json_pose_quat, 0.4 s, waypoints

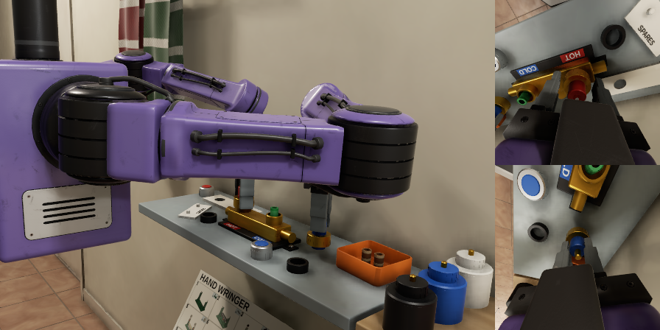R 492 -158 65, 0 0 -100, 82 58 0, 24. L 456 45 64, 0 0 -100, 42 91 0, 55. Base. Camera -95 -771 347, 55 81 -21, 83 -56 3
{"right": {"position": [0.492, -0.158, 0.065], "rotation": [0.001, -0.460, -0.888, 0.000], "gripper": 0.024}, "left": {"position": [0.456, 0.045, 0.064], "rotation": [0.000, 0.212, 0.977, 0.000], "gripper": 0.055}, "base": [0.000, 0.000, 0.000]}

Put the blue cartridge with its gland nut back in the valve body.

{"right": {"position": [0.492, -0.157, 0.066], "rotation": [0.001, -0.461, -0.888, 0.000], "gripper": 0.015}, "left": {"position": [0.457, 0.045, 0.064], "rotation": [0.000, -0.283, 0.959, 0.000]}}
